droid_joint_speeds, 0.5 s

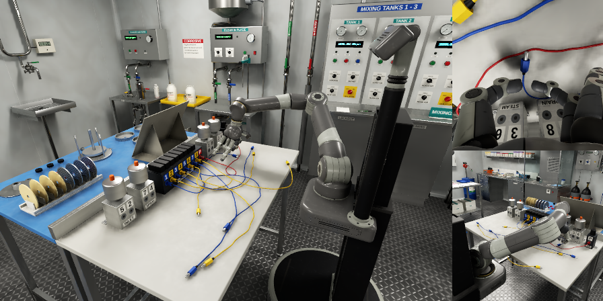R joints 70 58 87 98 -89 87 -79, 632 -161 33, 19 1 -98, 19 98 5, 15, tips 0 -21 157, 30 119 162, 0 17 159, -30 123 159. Torso joints 600. Base. Camera 48 1048 668, 41 -81 -42, -90 -45 -2

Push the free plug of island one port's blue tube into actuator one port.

[-0.04, 0.02, -0.09, 0.01, -0.03, -0.05, 0.19, 0.89, 0.000, 0.000, 0.000, 0.000, 0.001, -0.002, 0.000, 0.000, 0.000, 0.000, 0.000, 0.000, 0.000, 0.000, 0.000, 0.000]
